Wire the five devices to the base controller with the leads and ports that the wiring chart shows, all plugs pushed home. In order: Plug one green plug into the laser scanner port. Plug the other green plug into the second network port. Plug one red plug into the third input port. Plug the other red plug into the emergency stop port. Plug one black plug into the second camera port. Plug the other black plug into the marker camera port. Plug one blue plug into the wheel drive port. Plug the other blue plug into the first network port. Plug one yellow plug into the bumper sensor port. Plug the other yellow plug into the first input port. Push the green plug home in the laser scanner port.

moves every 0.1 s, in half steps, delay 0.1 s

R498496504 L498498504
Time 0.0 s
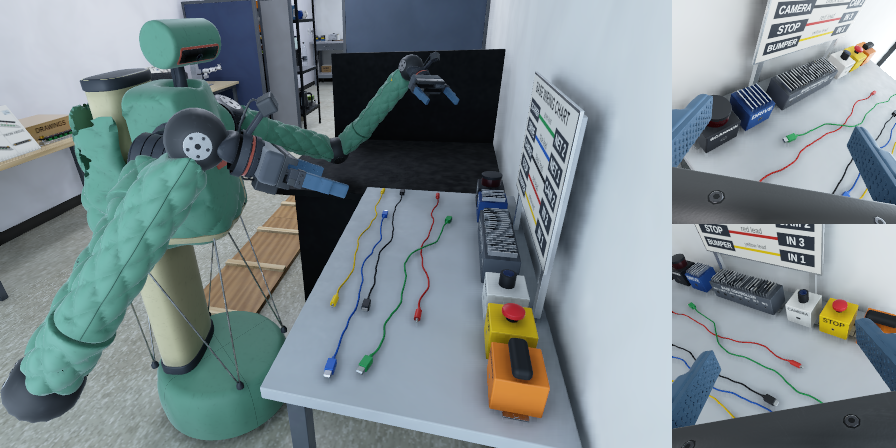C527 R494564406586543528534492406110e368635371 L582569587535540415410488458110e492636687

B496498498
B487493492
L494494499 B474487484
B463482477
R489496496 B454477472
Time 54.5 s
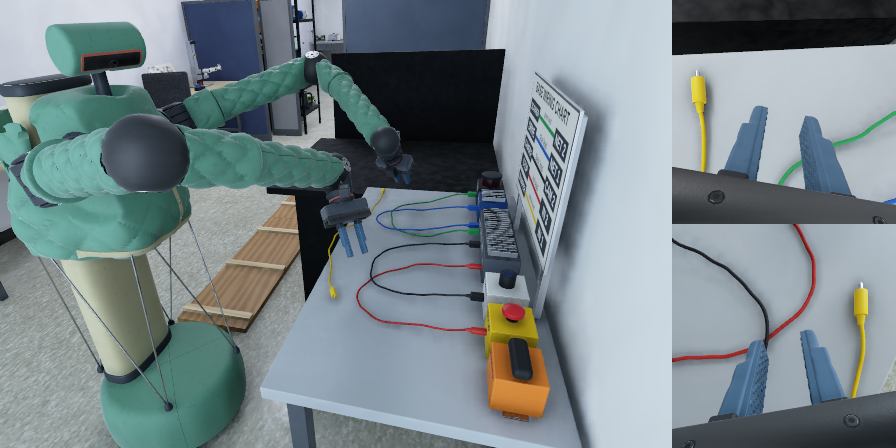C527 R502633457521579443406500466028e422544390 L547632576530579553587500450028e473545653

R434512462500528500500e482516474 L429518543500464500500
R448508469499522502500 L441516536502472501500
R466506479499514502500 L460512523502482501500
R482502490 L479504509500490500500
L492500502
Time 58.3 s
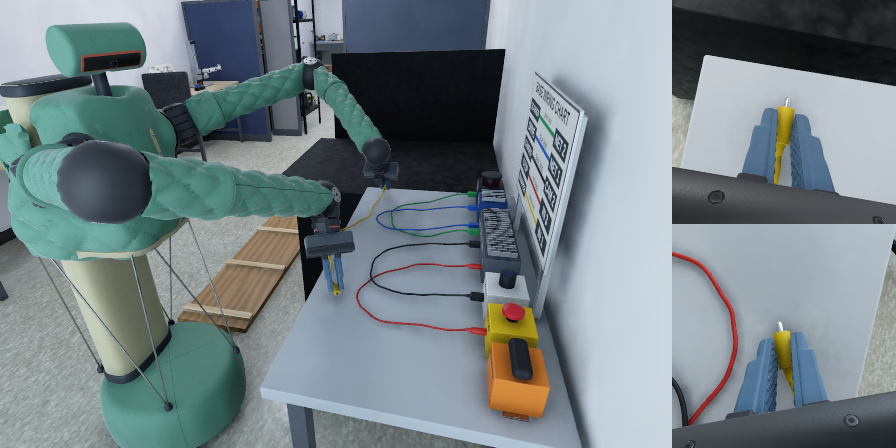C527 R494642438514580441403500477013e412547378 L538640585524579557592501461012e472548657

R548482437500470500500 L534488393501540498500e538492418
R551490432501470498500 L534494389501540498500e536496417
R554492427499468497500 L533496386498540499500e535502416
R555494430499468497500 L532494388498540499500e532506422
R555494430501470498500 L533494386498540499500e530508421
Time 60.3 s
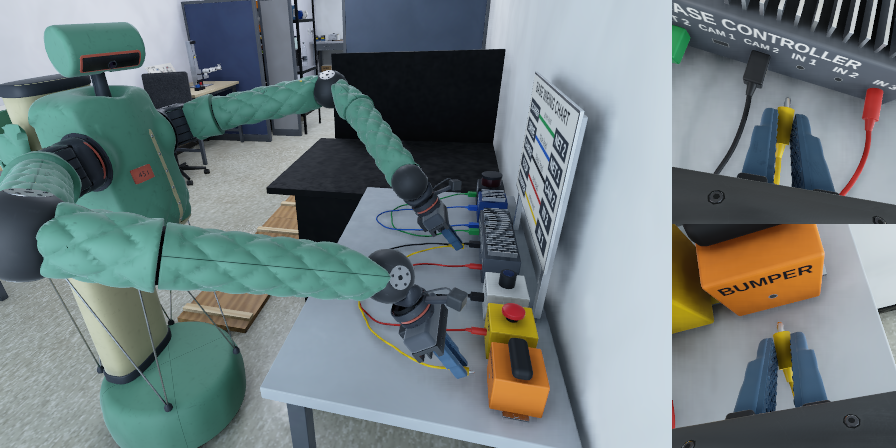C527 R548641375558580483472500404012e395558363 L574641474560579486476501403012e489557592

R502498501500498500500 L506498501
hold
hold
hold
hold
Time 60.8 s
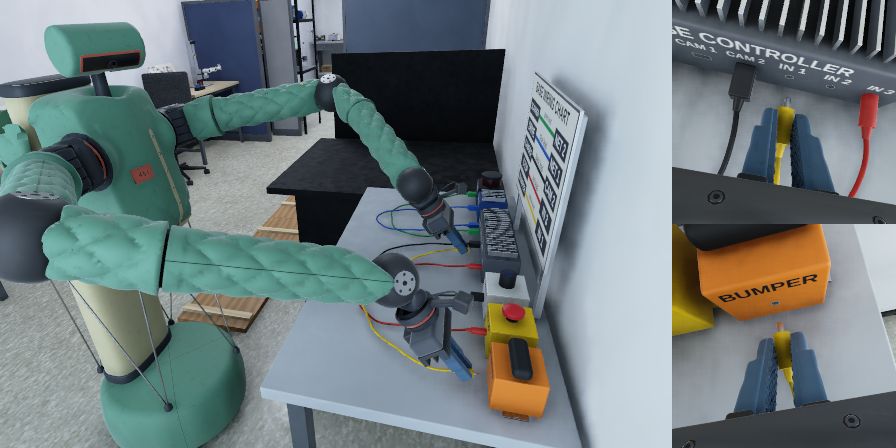C527 R549642375558580484474500404012e396559364 L575642474559579484474500404012e489557592

hold
R499494506 L499498506
hold
L499498506
R498496504
L499496502
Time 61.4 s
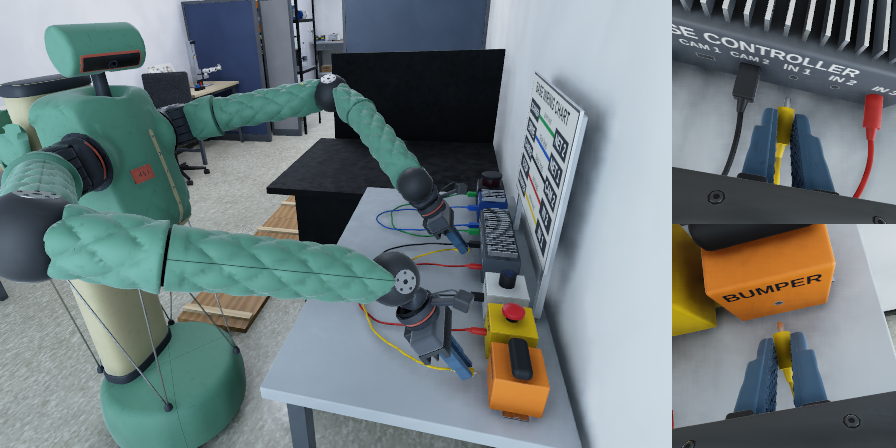C527 R549642375558580484474500404012e396559364 L576642475559579484474500404012e489558593

hold
R502496501 L504496500
R509496496 L514496496
R517498494 L519496494
R516498495 L516496495
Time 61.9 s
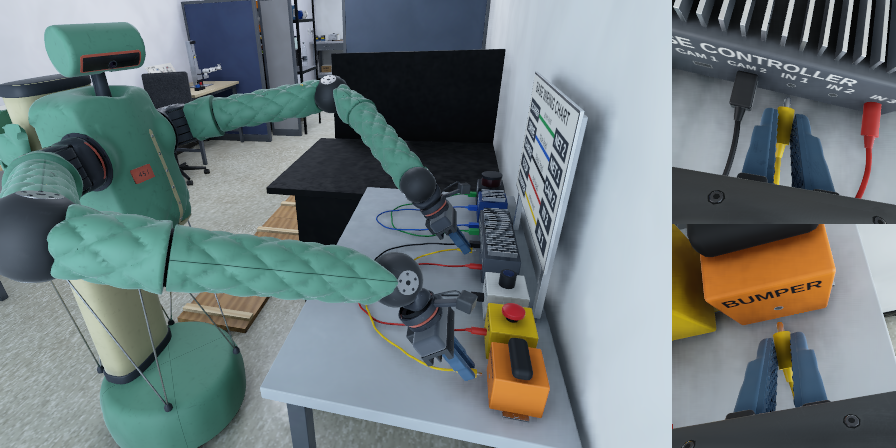C527 R551642374558580484474500404012e398560365 L578642473559579484474500404012e490559590

R515494497 L515496497
R513492498 L513496498
R515492497 L515494497
R520498497499500497500 L520496497
R520498497 L521496495
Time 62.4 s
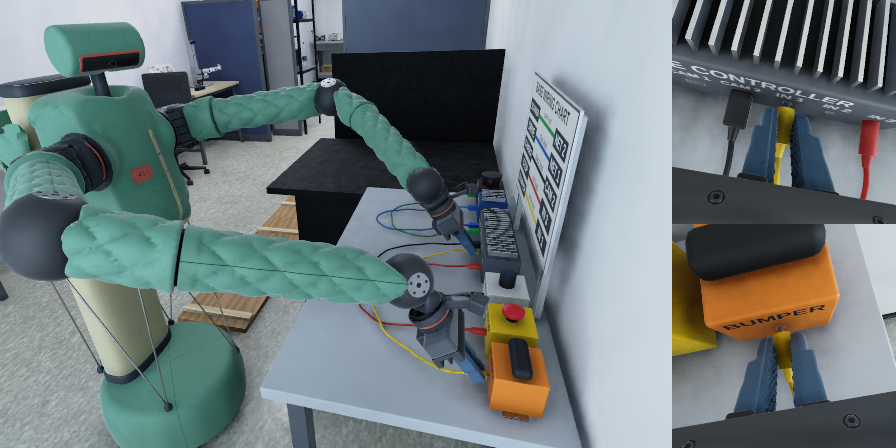C527 R554642373558580484473500404012e401561367 L582642472558580485474501404012e490561588

R517498498
R506498501 L507494499
R498498504498500499500e513506509 L499494502498500499500
R493498505500500500500e511502508 L495494502
Re516510509 L494494503
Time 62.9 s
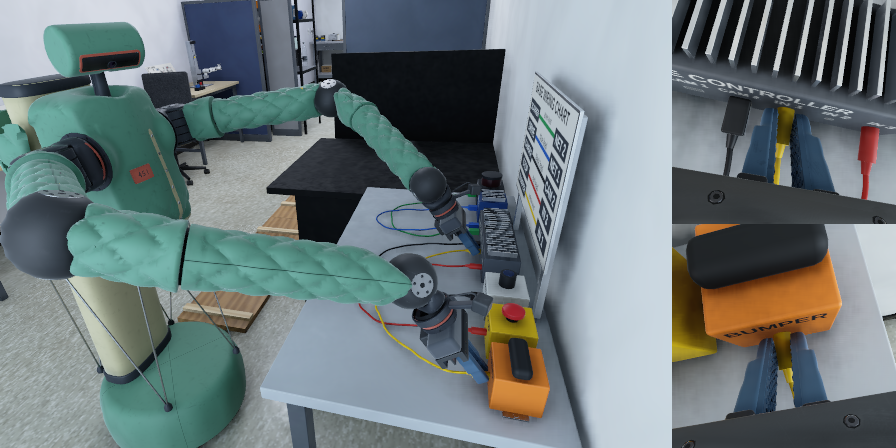C527 R555642373558580484473500404012e401560367 L582642472558580484474500403012e490561588

hold
hold
R495498504500498500510 L496494503500500500510
R495498504500498500509 L496494503500500500509
R495496504
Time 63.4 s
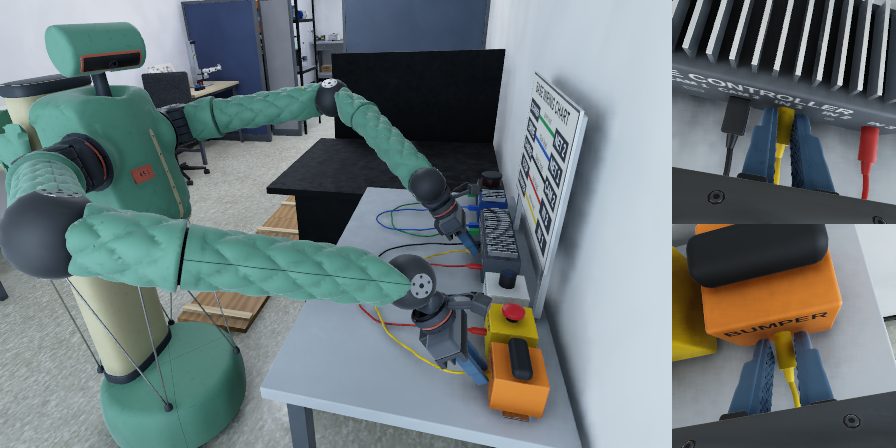C527 R555642373558580484474500404022e401560367 L582642472558580484474500404023e490560588

hold
R494490503 L494492503
R485480506 L485482506e500500488
R473462508 L472462510
R455442512 L456442517
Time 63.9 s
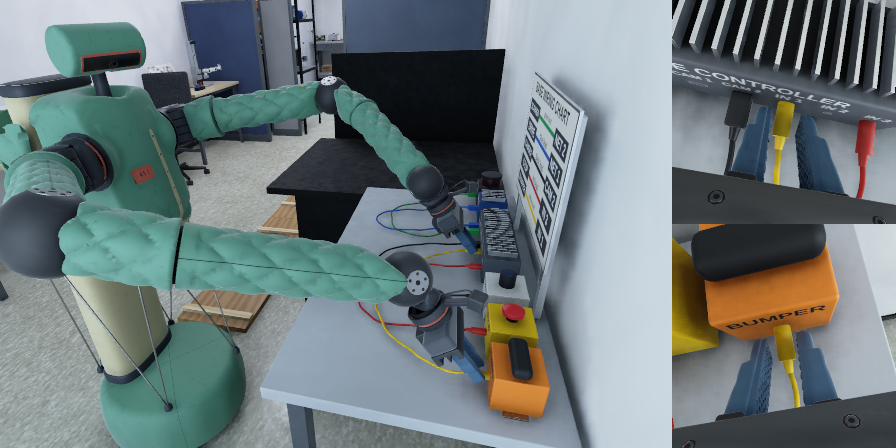C527 R552639374558580484474500403021e398558365 L579638473559579484474500404021e489556590

R437430511 L443432526
R429426509 L436428533
R425428507501500503528e450474479 L434428537499500502529e489458540
R422430505 L433430539
R432438504 L440440535
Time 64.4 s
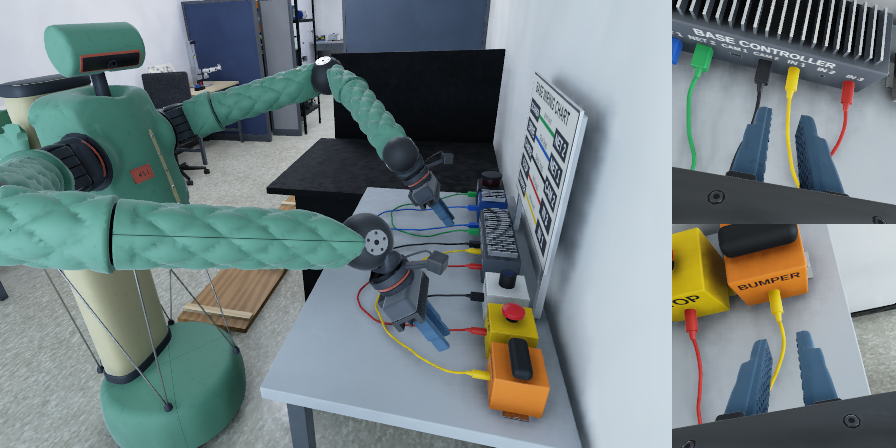C527 R533620376558580484474500403029e379549357 L563620481559579483474499404031e486542605

R451458503 L456458526502500501500
R471474502 L475474516
L491490509
hold
R498496504
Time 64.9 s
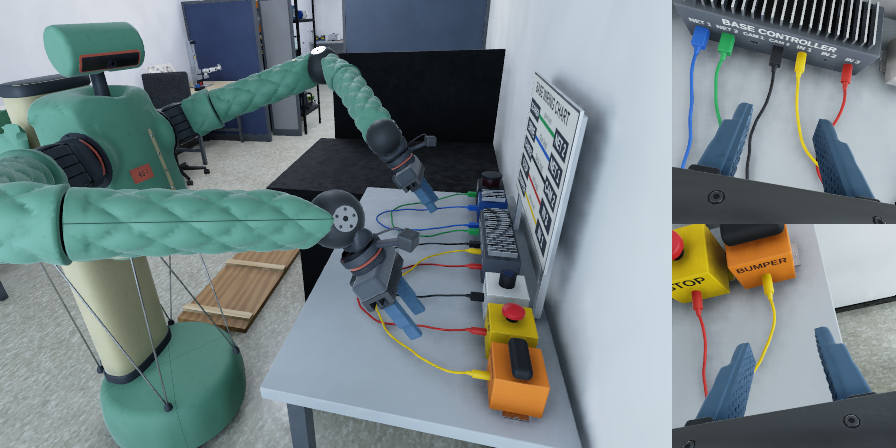C527 R527615376557581485474500403049e373548354 L557614484558580484474500404050e484538610

hold
hold
L496494503
R497496501 L496494503
R497496501
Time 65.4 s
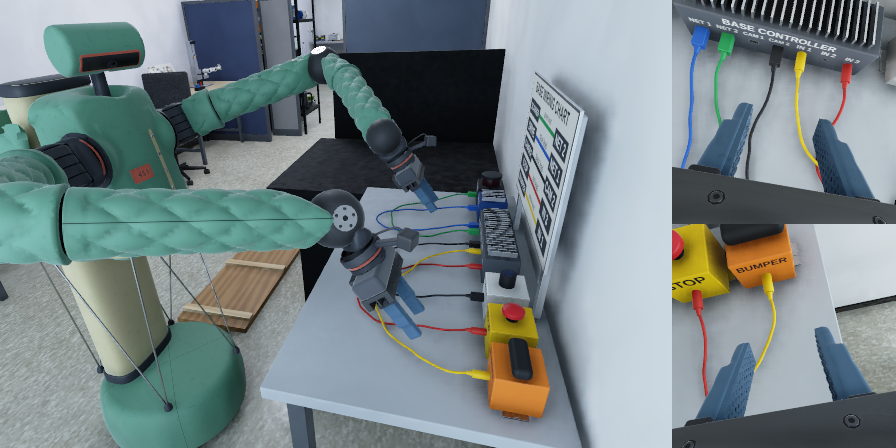C527 R526614376557580485474500403049e373548354 L556614484558580484474500404050e484538610

hold
hold
L505500516500500500474
L515502535
L527508563498500499500e501518532
L537512582
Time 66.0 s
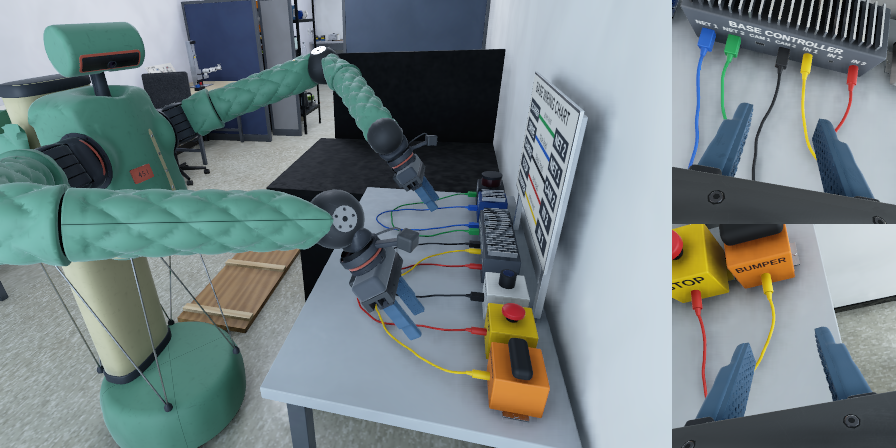C527 R526614375557580485474500403049e372548354 L559615489558580484474500404030e483539616

L543514597499500497500
L543514597
L545514596499500497500e494526552
L547514597e493524551
L545514598499500497500e492526548
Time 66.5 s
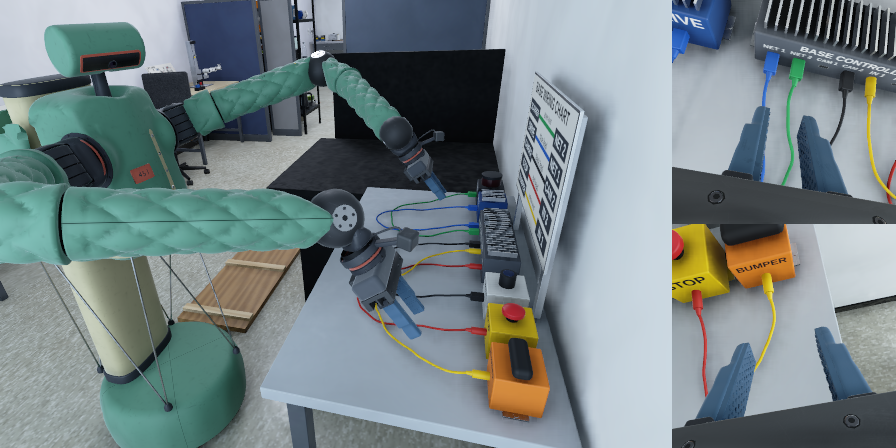C527 R526614376557580485474500403049e372548354 L571619513560578483473500404024e480544634

L543516597e491528545
L545514598499500497500e492532544
L546512598e491528541
L545514598499500497500
L544512595
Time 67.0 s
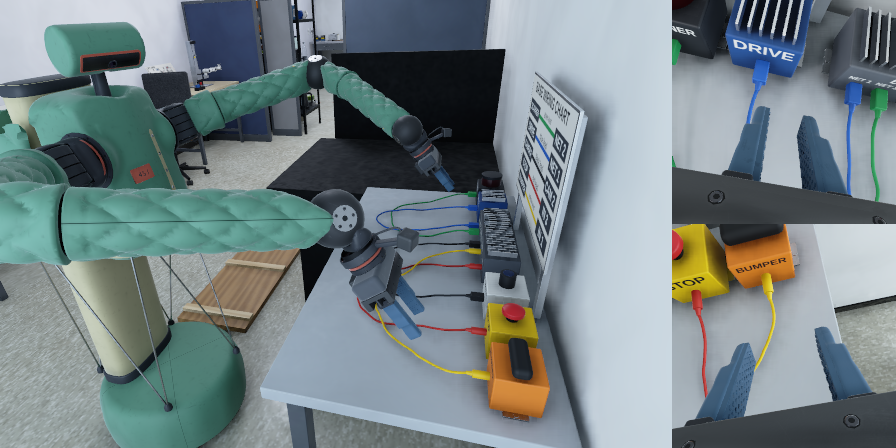C527 R526614376557580485474500403049e372548354 L583624539561577483473500404024e476549649

L544514595499500497500e493530530
L545514593e494526524
L543520583499500497500e499528513
L542524564
L542532539
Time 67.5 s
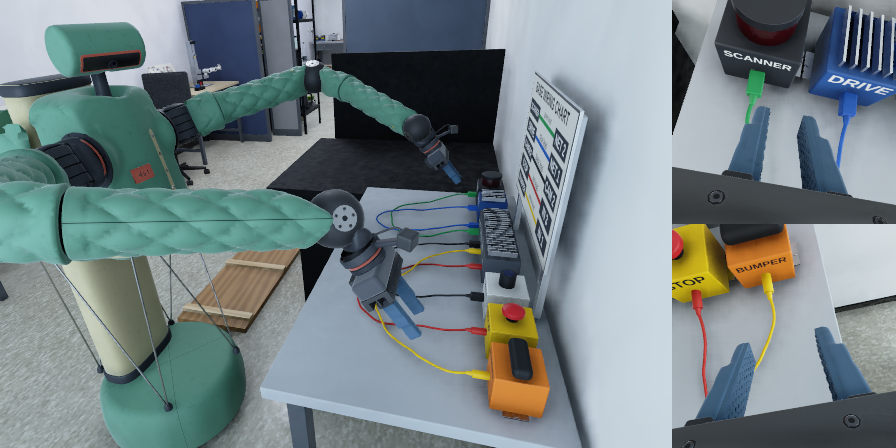C527 R526614376557580484474500403049e372548354 L595629562563576482473500404024e472555658

L538538510
L533538493
L529534493
L522524494
L515518497
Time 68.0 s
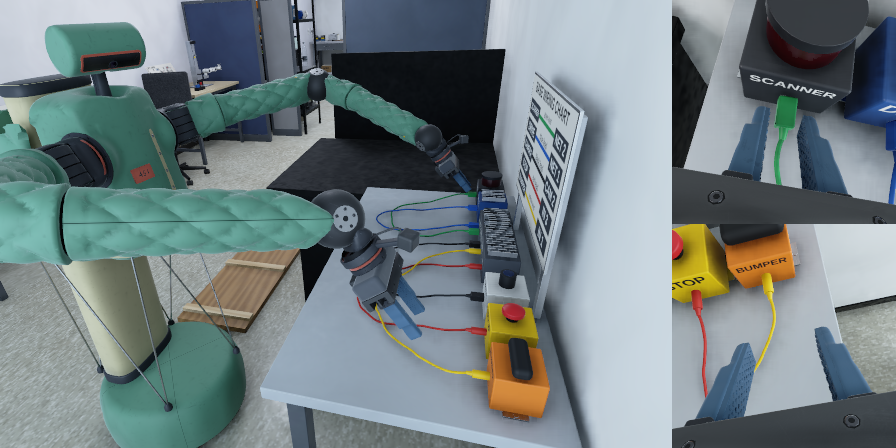C527 R526614376557581485474500403049e372548354 L605639564563576482473500404024e477561652

L508512498
L505506498
hold
hold
L497496501500500500476
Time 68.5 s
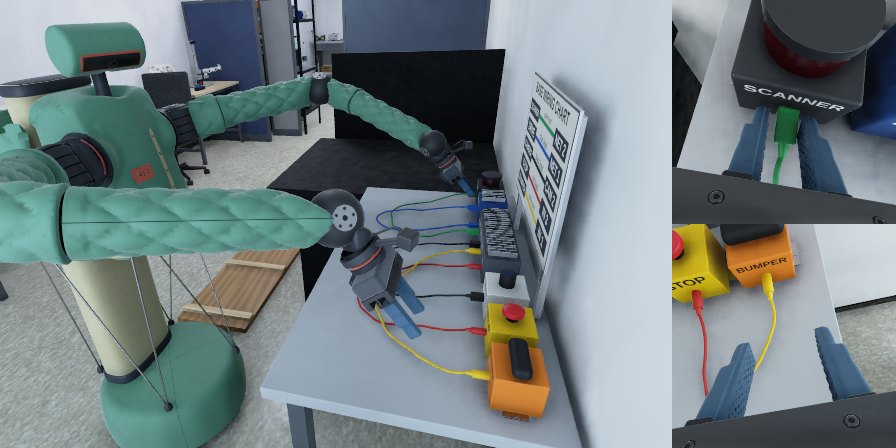C527 R526614376557581485474500403049e372548354 L608642563563576482473500404024e478563650

hold
hold
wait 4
L499498502
L500500500
hold
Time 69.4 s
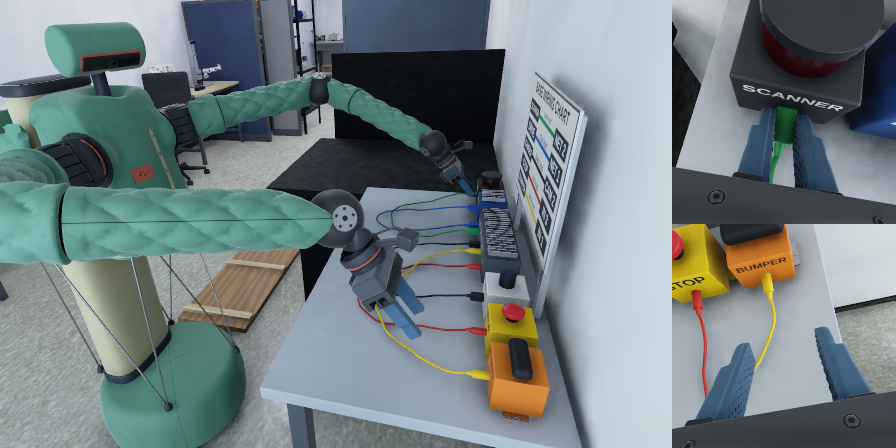C527 R526614376557580484474500403049e372548354 L607642563563576482473500404016e478563650

hold
L503500499
L507500499e513508473
L511500497
L513500498
L513500498499500497500
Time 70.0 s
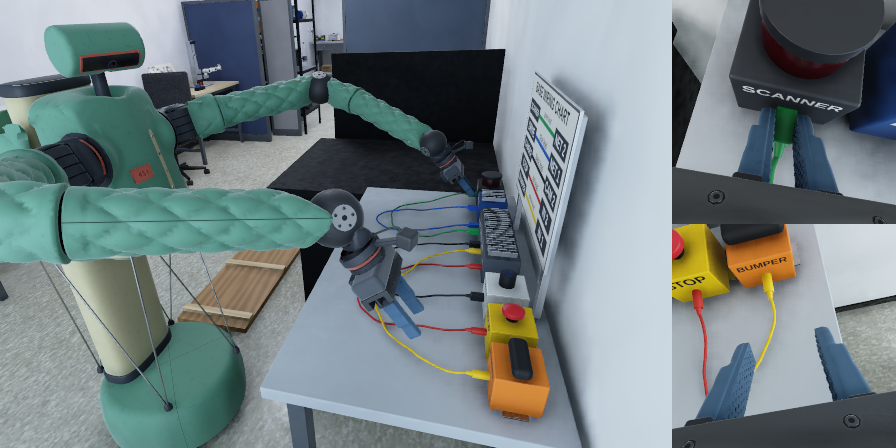C527 R526614376557580485474500403049e373548354 L608642563562577483473500404016e478562649

hold
L504500500
L496500503
hold
L495500502500500500500
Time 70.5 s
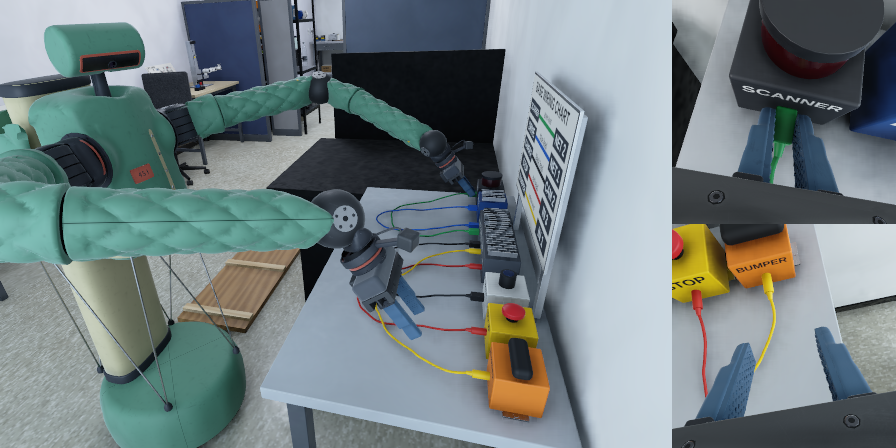C527 R527614376557581485474500403049e373548354 L608642563563576483473500404016e478562650

hold
hold
L496500500499500502510
L496500500499500502509
L497498501
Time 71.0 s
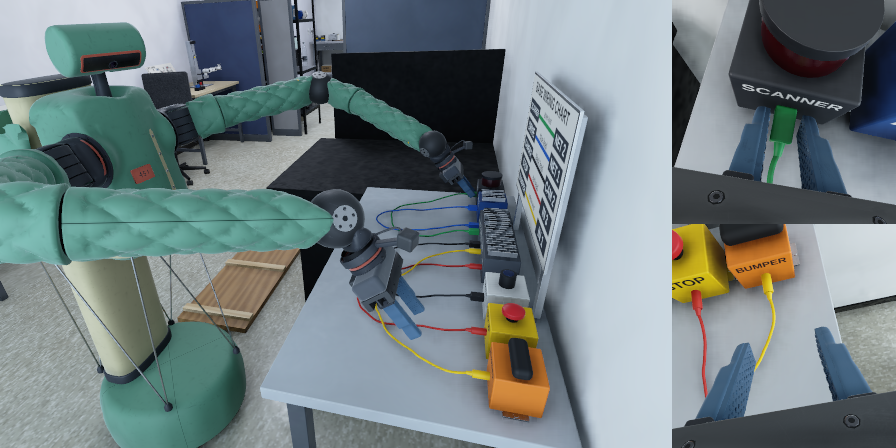C527 R526614376557581484474500403049e372548354 L607642563563576482473500404026e478562650

hold
L496494503
L488486505
L478474506
L463456514
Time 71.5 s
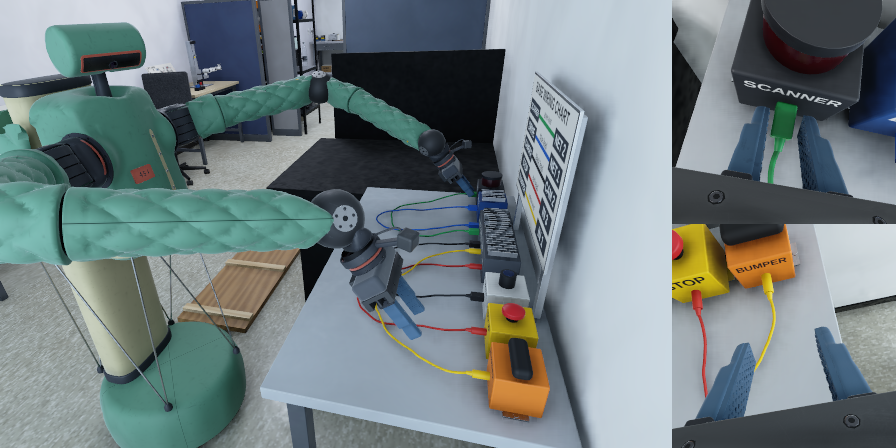C527 R526614376557581485474500403049e372548354 L605639563563576482474500404025e477561652

L448440519
L438430530e472470542
L433428534500500500525e468470546
L434428537e464474549
L437432536
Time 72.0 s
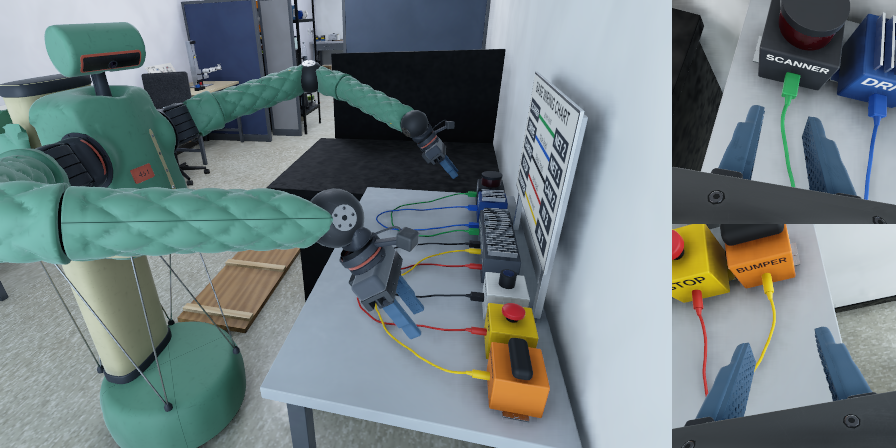C527 R526614376557580485474500403049e372548354 L590622571563575482474500404050e466552668

L451448528
L466464520
L483482511
hold
hold
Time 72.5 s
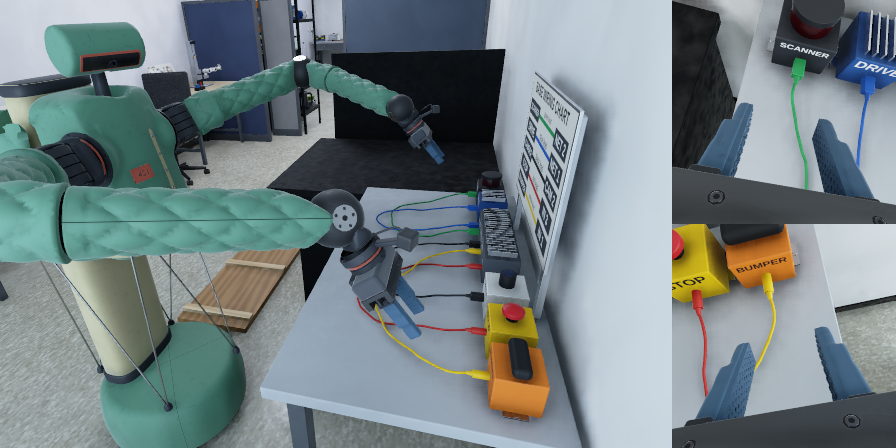C527 R526614376557581484474500403049e372548354 L582614575563576482473500404050e460550675

hold
hold
hold
hold
R497496501
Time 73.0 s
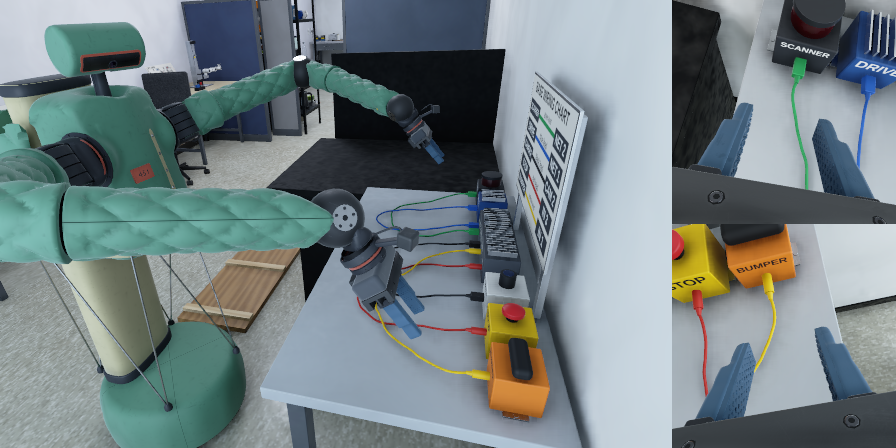C527 R526614376557580484474500403049e372548354 L582614575563576483474500404050e460550675

hold
hold
hold
hold
hold
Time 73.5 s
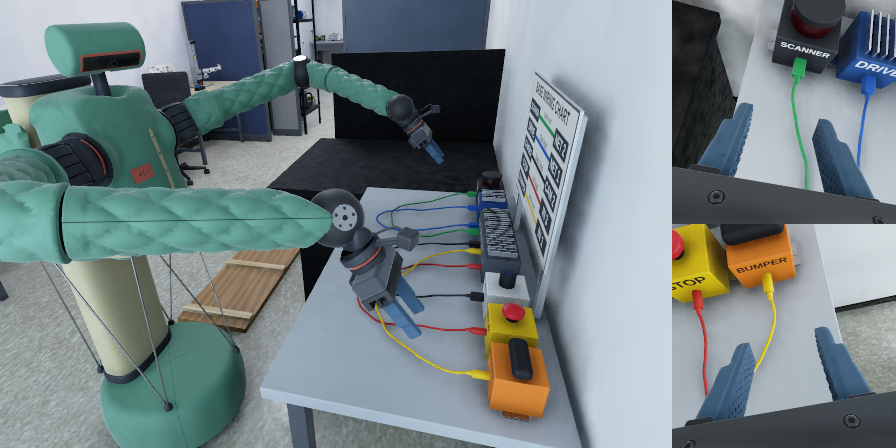C527 R526614376557581484474500403049e372548354 L582614575563576483474500404050e460550675

done
